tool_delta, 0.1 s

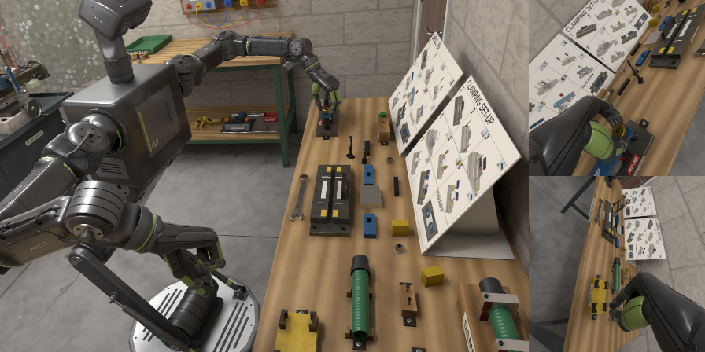R -150 502 464, 27 91 -30, 69 4 73, 0, tips 14 37 123, 19 48 125, 6 44 68, -10 41 60, -22 40 55. L 144 607 1329, -1 100 0, -77 -1 63, 26, tips 15 -26 124, 24 -67 125, 6 -68 125, -10 -42 58, -22 -40 53. Base. Camera 703, -6 54 84, 99 12 0

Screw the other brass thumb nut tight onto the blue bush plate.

R500500500500500500500t501503499i499502500m500500500r500500500l501500501 L500499500501500460493t500493499i500503500m500503499r500501506l501501505 B500500500
